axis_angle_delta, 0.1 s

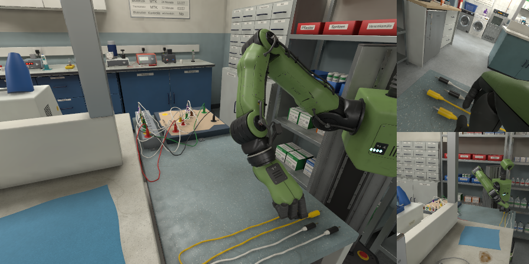R 455 -245 23, -19 17 -97, 66 75 0, 6, tips 18 32 107, 18 62 108, 6 44 74, -10 40 66. Base. Camera 867 -276 411, -80 -41 -45, -46 89 1

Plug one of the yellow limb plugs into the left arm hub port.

position: -0.7 0.5 -1.6; rotation: 0.62 0.78 0.01 0.5; gripper: 0.6; thumb: 0.0 0.0 0.0; index: 0.0 0.0 0.0; middle: 0.0 0.0 0.0; ring: 0.0 0.0 0.0
base: 0.0 0.0 0.0
